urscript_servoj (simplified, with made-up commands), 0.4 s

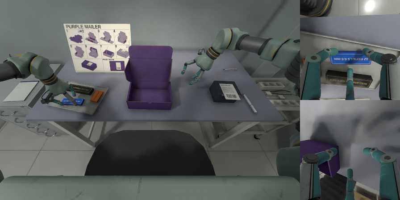R joints 98 40 -110 70 -78 80 -62, 597 -230 848, 0 42 -91, -50 -79 -36, 74, tips 0 -45 147, 39 23 146, -39 22 147. L joints 102 65 -120 93 -110 84 119, 472 451 785, 0 0 -100, -47 88 0, 70, tips 0 43 147, 37 -21 146, -37 -21 147. Torso joints 262. Base. Head 0 53. Camera 100 1 1289, 60 0 -80, 0 -100 0
right: servoj([1.7051, 0.6998, -1.9191, 1.2176, -1.3639, 1.3960, -1.0897])
right: rq_move(123)
right: set_thumb([0.000, -0.045, 0.147])
right: set_index([0.039, 0.023, 0.146])
right: set_middle([-0.039, 0.022, 0.147])
left: servoj([1.7881, 1.1346, -2.0944, 1.6148, -1.9145, 1.4717, 2.0778])
left: rq_move(130)
left: set_thumb([0.000, 0.043, 0.147])
left: set_index([0.037, -0.021, 0.146])
left: set_middle([-0.037, -0.021, 0.147])
set_torso([0.262])
set_base([0.000, 0.000, 0.0000])
set_head([0.0004, 0.9253])

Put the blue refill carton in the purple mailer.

right: servoj([1.7049, 0.6995, -1.9191, 1.2166, -1.3636, 1.3965, -1.0905])
right: rq_move(122)
right: set_thumb([0.000, -0.044, 0.147])
right: set_index([0.039, 0.023, 0.147])
right: set_middle([-0.038, 0.022, 0.147])
left: servoj([1.7525, 1.0902, -2.0795, 1.5420, -1.8892, 1.4521, 2.0554])
left: rq_move(129)
left: set_middle([-0.038, -0.021, 0.146])
set_base([0.000, 0.000, 0.0003])
